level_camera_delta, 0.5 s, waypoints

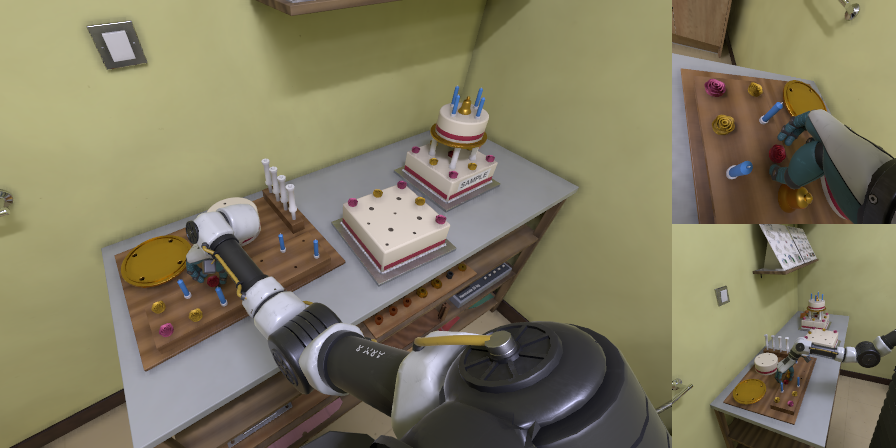R -307 658 488, 0 100 -1, -98 0 21, 39, tips 15 20 125, 24 74 125, 7 74 126, -10 40 66, -22 39 59. Base. Head -41 44. Camera 717, 0 70 72, 100 0 0

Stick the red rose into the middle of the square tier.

R500507500500500500490t500506500i500495500m500494500r500500500l500500500 B500500500 E500500
